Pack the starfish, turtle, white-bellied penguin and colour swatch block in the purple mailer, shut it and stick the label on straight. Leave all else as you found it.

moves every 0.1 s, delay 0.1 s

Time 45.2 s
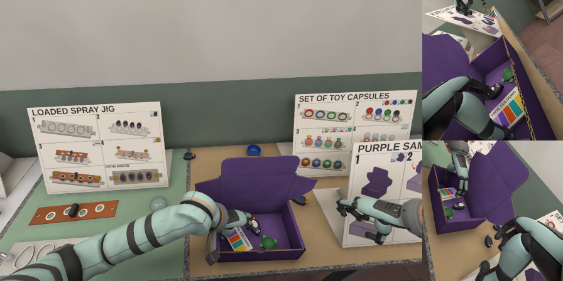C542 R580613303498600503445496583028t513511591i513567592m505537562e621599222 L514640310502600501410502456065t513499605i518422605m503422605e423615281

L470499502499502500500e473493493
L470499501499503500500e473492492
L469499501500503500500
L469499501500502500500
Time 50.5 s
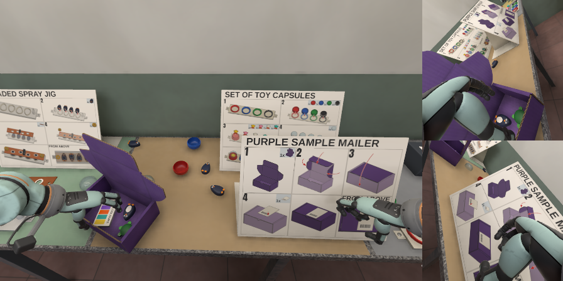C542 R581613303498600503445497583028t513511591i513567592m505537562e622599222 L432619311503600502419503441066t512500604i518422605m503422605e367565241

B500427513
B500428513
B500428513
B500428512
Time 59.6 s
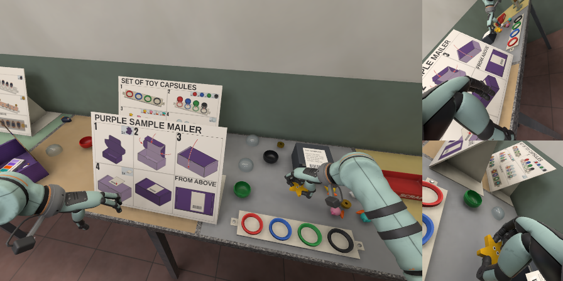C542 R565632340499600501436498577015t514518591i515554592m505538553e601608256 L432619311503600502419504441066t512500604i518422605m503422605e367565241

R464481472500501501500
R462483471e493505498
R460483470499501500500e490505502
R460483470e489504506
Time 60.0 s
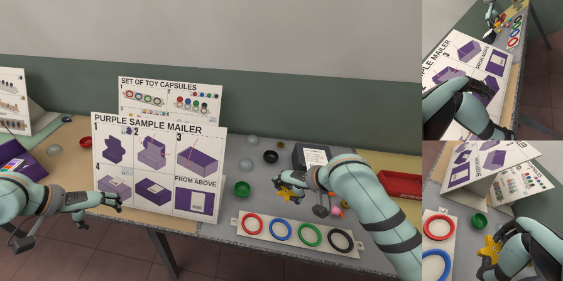C542 R549624329499600502437498578015t514518591i515554592m505538553e601610254 L432619311503600502419503441066t512500604i518422605m503422605e367565241

R460483471500501501500
R463484473500501501500
R478489483
hold
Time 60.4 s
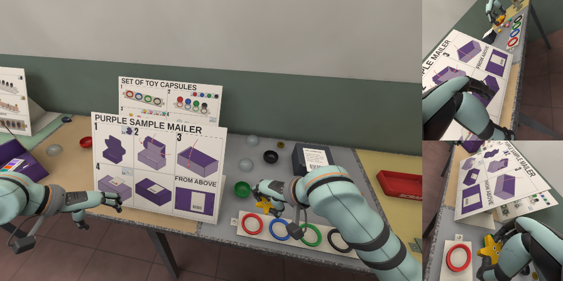C542 R532617316499600502439498579015t514518591i515554592m505538553e596611258 L432619311503600502419504441066t512500604i518422605m503422605e367565241

hold
R501499499
hold
B500502499
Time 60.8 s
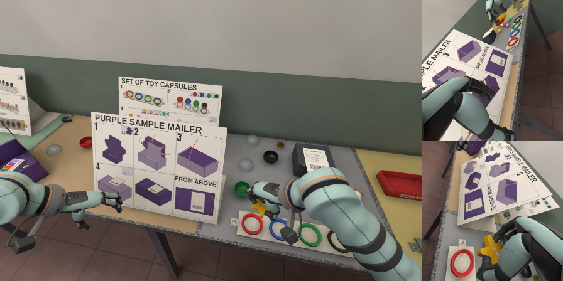C542 R530616315499600502439498579015t514518591i515554592m505538553e595611258 L432619311503600502419503441066t512500604i518422605m503422605e367565241

R501499499 B499506498
B498511497
B498516496
B497521495
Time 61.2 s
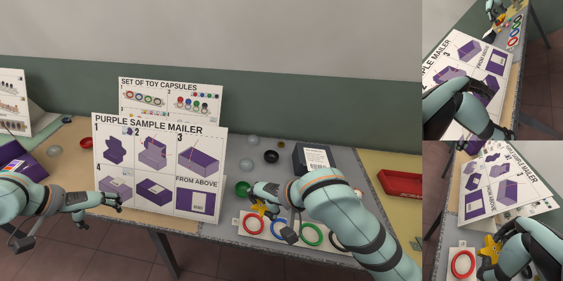C542 R530616315499600502439498579015t514518591i515554592m505538553e594611258 L431619311503600502419503441066t512500604i518422605m503422605e366565241

B496525493
B496529491
B496533491
B495537490
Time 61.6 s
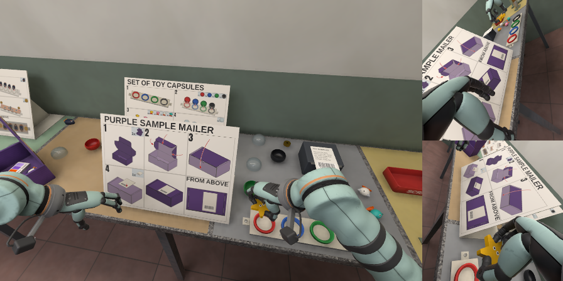C542 R530616315499600502439498579015t514518591i515554592m505538553e595611259 L431619311503600502419503441066t512500604i518422605m503422605e367565241

B495541488
B494545487
B493549487
B493552486
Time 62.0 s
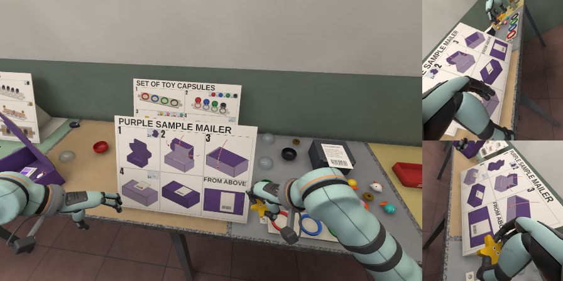C542 R530616315499600502439498579015t514518591i515554592m505538553e594611258 L431619311503600502419503441066t512500604i518422605m503422605e367565241

B493555485
B493558484
B492561483
B492563482
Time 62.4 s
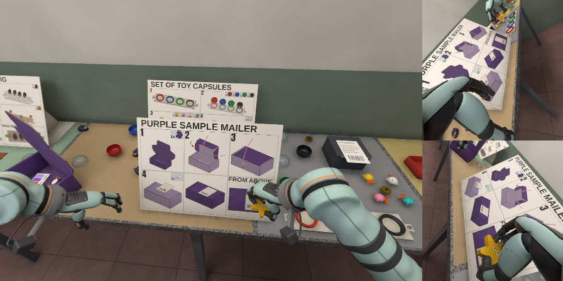C542 R530616315499600502439498579015t514518591i515554592m505538553e595611259 L432619311503600502419504441066t512500604i518422605m503422605e367565241

B492565482
B492567481
B491569480
B491570480
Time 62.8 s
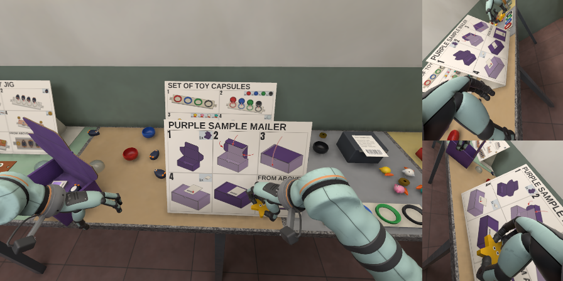C542 R530616315499600502439498579015t514518591i515554592m505538553e595611259 L432619311503600502419504441066t512500604i518422605m503422605e367565241

B491572480
B491572480
B491572480
B491572480
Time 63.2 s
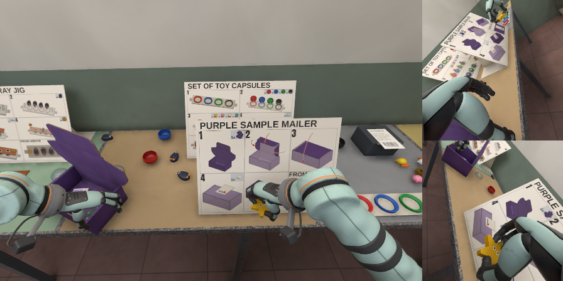C542 R530616315499600502439498579015t514518591i515554592m505538553e595611259 L432619311503600502419504441066t512500604i518422605m503422605e367565241

B491573480
B491572480
B491571480
B491570481
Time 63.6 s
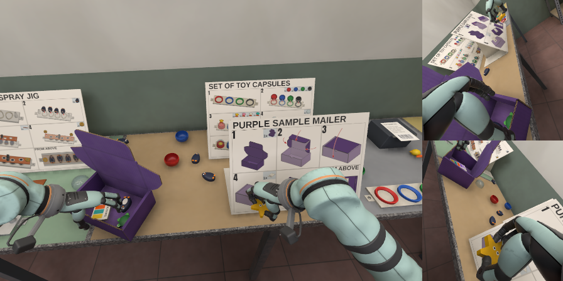C542 R530616315499600502439498579015t514518591i515554592m505538553e595611259 L432619311503600502419504441066t512500604i518422605m503422605e367565241

B491570481
B492568481
B492566481
B492563482
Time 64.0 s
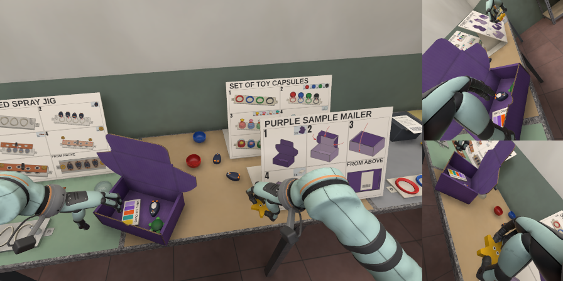C542 R530616315499600502439498579015t514518591i515554592m505538553e595611259 L432619311503600502419504441066t512500604i518422605m503422605e368565241

B492561483
Rt498502498 B492558484
B493555485
B493552486
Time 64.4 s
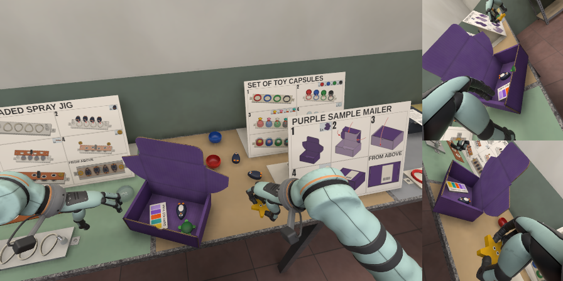C542 R530616315499600502439498579015t514518591i515554592m505538553e595611258 L432619311503600502419504441066t512500604i518422605m503422605e368565241

B493550486
B494546487
Rt500503499i501492496 B495542488
B495538489
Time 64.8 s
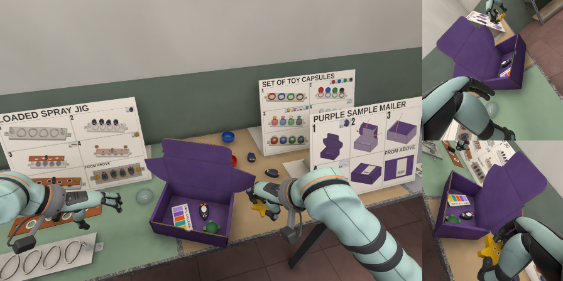C542 R530616315499600502439498579015t512518590i515553592m505538553e596611258 L432619311503600502419504441066t512500604i518422605m503422605e368565241

B496533491
B496529492
B496525493
B497521494
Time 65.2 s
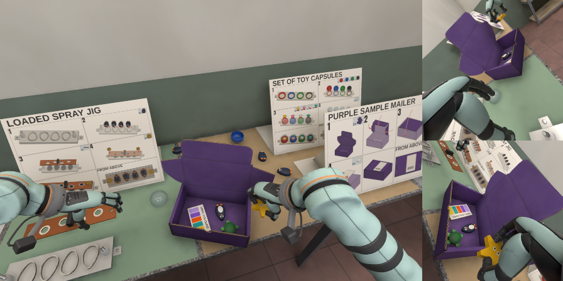C542 R531616315499600502439498579015t512518591i515553592m505538553e596611258 L432619311503600502419504441066t512500604i518422605m503422605e368565241

B498517495
B499512497
B499507498
hold
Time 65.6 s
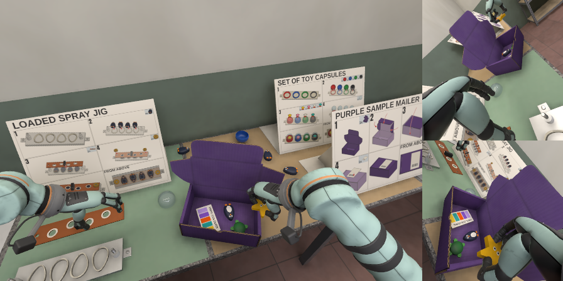C542 R531616315499600502439498579015t512518591i515553592m505538553e596611258 L432619311503600502419504441066t512500604i518422605m503422605e368565241

hold
hold
hold
hold
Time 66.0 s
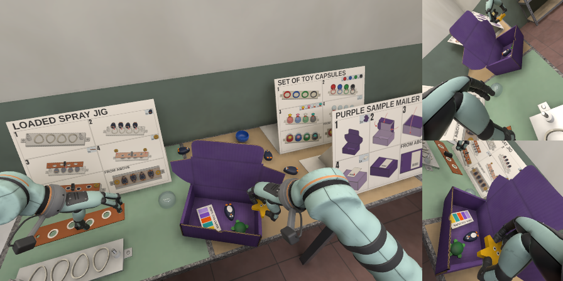C542 R530616315499600502439498579015t512518591i515553592m505538553e595611258 L432619311503600502419503441066t512500604i518422605m503422605e367565241

R491509515500504500500 L506495505502508500500t500496500i500502500m500503500
R483520530500507500500 L514490511503516500500t500490500i500508500m500509500
R484526530500506500500 L516489514503518500500t500486500i500511500m500512500
R488530522501505500500 L516489514504518500500t500487500i500511500m500512500
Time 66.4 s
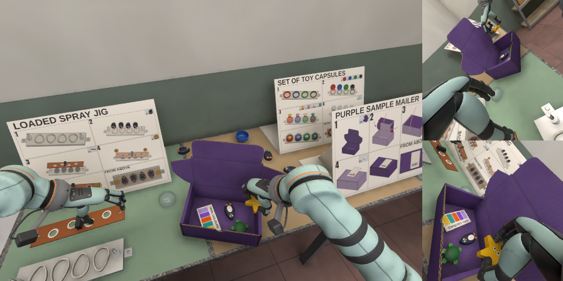C542 R526621322499600501443499582015t512518591i515553592m505538553e590612262 L435617314503600504413505451060t513497604i518424606m503424605e368565246

R494534511 L517489513504518500500t500499500i500500499m500501500
R499538502501501500500 L516489512504518500500t500495500i500502500m500501500
R501538499 L516488512503518499500t500500501i500503500m500502500
R501535498 L516489512503518499500t500496500m500505500
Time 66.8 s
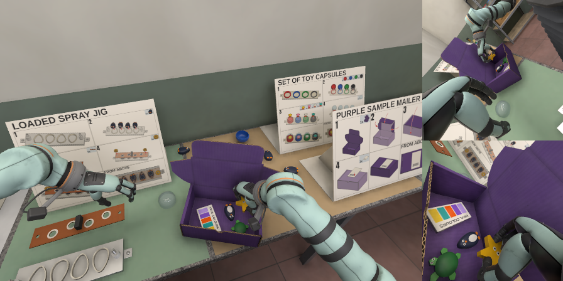C542 R523636328500600501447499585015t512518591i515553592m505538553e585616258 L441613320505600508403506478044t513488604i518431605m503432605e371568258

R501528499t501503499 L516490513504518500500t500497500i500505500m500505500
R501521499 L516490514504518500500t500494499m500501500
R501510499 L515489514504518500500t500499500m500501500
L515489513504518500500t500495499i500504499m500502499
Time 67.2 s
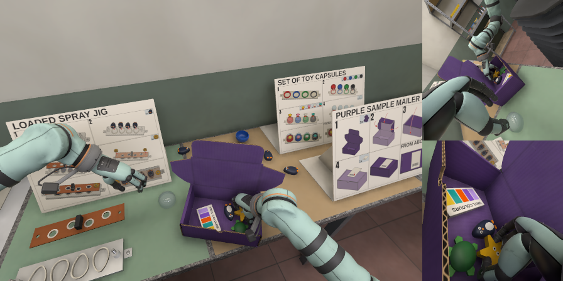C542 R523650328499600501447499585015t513518591i515553592m505538553e584618254 L448609327508599512400507506034t513484604i518437605m503437605e376573270

L516489512504518500500t500501500i500501500m500501500
L516489513503518500500
L516489513503518500500
L516489513504518500500i500499500
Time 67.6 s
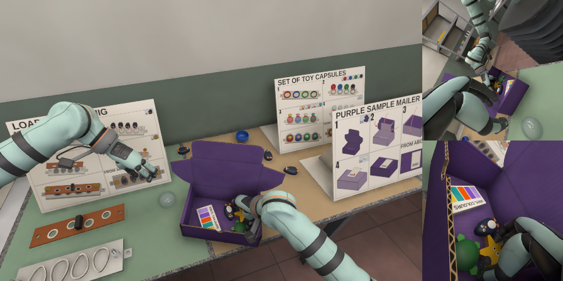C542 R523650328499600501447498585015t513518592i515553592m505538553e584618254 L455605333512598514406507535031t513482604i518439605m503438605e384575283

L516489513504518500500
L516489513504518500500
L516489513504518500500
L516489513504517500500
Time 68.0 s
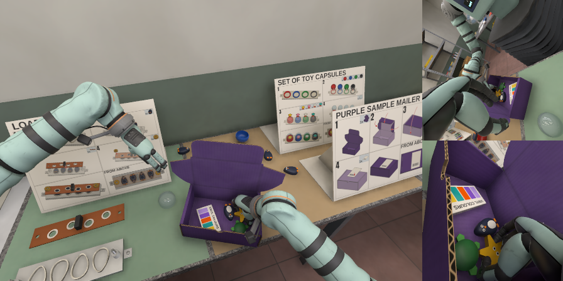C542 R523650328499600501447498585015t513518592i515553592m505538553e584618253 L462601340516598515420504560032t512483604i518438605m503438605e394574294

L516489513504517500500
L514490512504517500500
L509493506503511500500
hold
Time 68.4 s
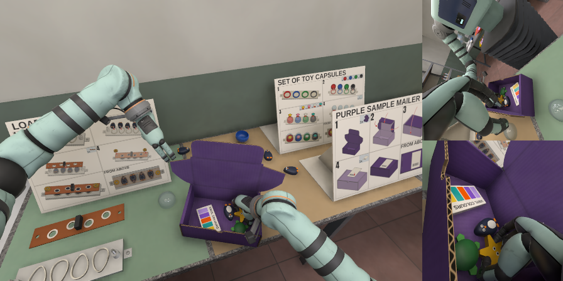C542 R523650328499600501447498585015t513518592i515553592m505538553e584618253 L469597346521597515439501580032t512483604i518438605m503438605e405570304

L500498499
hold
R500499499
hold
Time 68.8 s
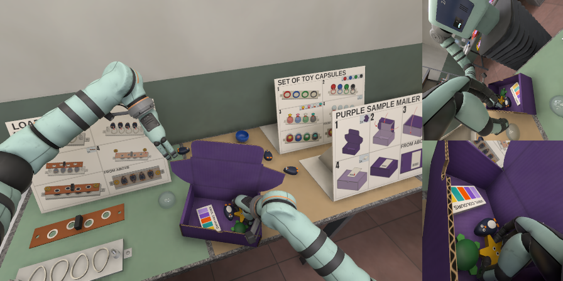C542 R523650328499600501447498585015t513518592i515553592m505538553e584618253 L469596347521596515442500581032t512483604i518438605m503438605e406569305

R500499499
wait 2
Ri501494498
Rt500501499i500498499
Rt500499500i500501500
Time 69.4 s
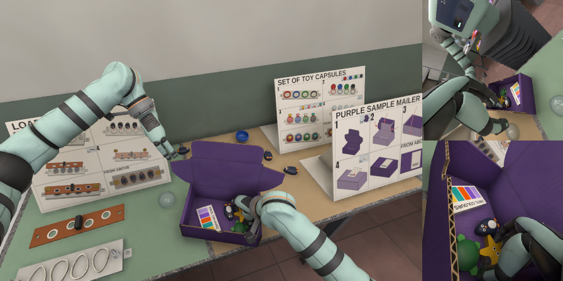C542 R522651328499600501447498585015t513518592i515553592m505538553e584619253 L469596347521596516442500581032t512483604i518438605m503438605e406570305

Rt500498500
Rt500497500i500501499
Rt500497500i500502500
Rt499495500i499507500m500500501
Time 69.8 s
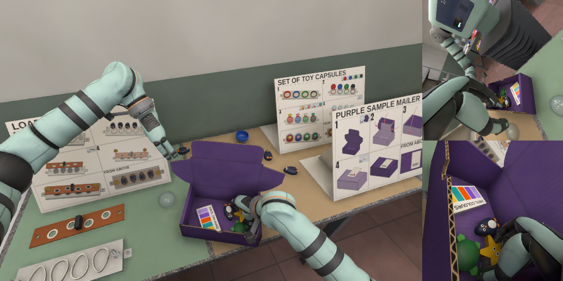C542 R522651328499600501447498585018t513516592i514555592m505538553e584619253 L469596347521596515442500581032t512483604i518438605m503438605e406570305

Rt500496499i499508499m500499505
Rt500500499i499506499m500498506
Rt501503499m500499506
R500495499t500504499m500500505
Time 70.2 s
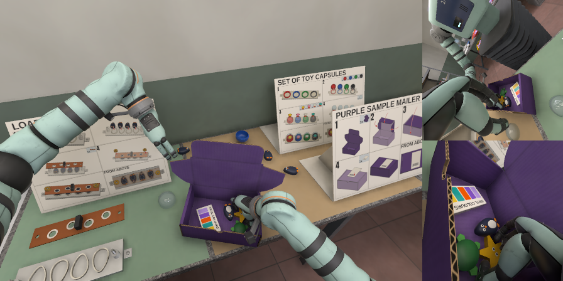C542 R522651328499600501447498585025t513512591i514562591m505537557e584619253 L469596347521596515442500581032t512483604i518438605m503438605e406570305

R500478499t500503500
R500459499
R501452498500499500500m500500501
R502452496500498500500m500500501
